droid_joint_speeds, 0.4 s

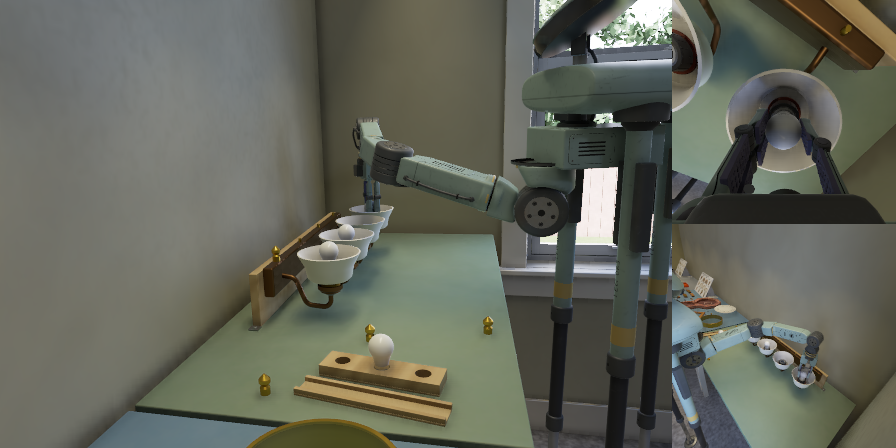R joints 20 106 84 68 77 101 73, 570 -505 158, 0 0 -100, 28 -96 0, 39. Torso joints 610. Base. Camera 678 1121 454, 0 -98 -21, -100 1 -5

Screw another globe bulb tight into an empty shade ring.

[0.00, 0.00, 0.00, 0.01, 0.00, -0.01, -0.01, 0.56, 0.000, 0.000, 0.000, 0.000]
